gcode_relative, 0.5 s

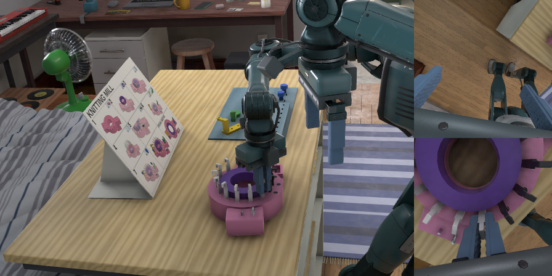R 427 -22 83, 0 0 -100, -89 -46 0, 8. L 387 331 388, 0 0 -100, 0 -100 0, 110. Base. Camera 608 1077 800, -5 -89 -46, -99 11 -10

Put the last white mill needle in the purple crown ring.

T1 G91 G1 X0.1 Y0.1 Z-9.5 A0.0 B0.0 C0.0 S5.3
